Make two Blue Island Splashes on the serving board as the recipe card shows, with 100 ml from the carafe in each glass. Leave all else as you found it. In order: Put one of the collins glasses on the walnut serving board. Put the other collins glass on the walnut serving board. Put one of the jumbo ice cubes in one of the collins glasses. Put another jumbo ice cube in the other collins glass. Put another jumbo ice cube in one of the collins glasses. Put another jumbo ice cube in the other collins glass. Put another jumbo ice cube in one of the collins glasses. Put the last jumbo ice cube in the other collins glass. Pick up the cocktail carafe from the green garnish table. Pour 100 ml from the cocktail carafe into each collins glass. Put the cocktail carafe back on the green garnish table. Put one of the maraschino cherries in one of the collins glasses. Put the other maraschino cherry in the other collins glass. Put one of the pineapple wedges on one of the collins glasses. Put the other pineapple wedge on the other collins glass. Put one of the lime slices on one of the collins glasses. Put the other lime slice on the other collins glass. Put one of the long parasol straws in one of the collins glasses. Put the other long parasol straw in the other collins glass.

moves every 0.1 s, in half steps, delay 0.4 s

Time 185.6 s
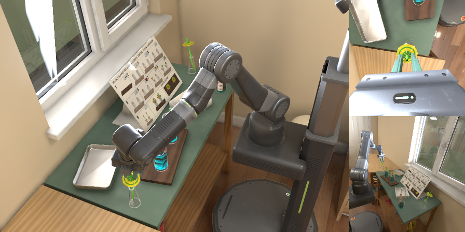C542 R448758456489598518596515478022e527662485

hold
R502498502500500500497
hold
R502496500
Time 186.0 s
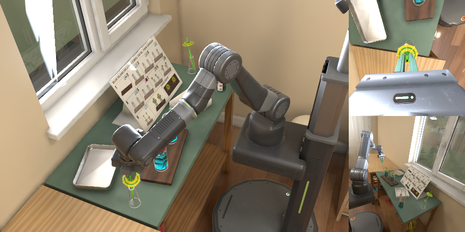C542 R447758456489598518596515478010e527662485

R500484502498500500504
R501470504496500499500
R501456504495500497500
R501446504495500497500
